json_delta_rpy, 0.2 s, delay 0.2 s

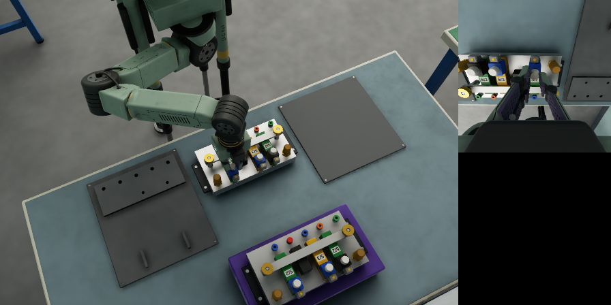R 636 -61 116, 0 0 -100, 1 -100 0, 17. Base. Camera 1079 -246 1149, -41 17 -90, 41 91 -2

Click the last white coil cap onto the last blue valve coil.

{"arm": {"position": {"x": 0.6, "y": -0.1, "z": -5.3}, "grip": 0.00}}
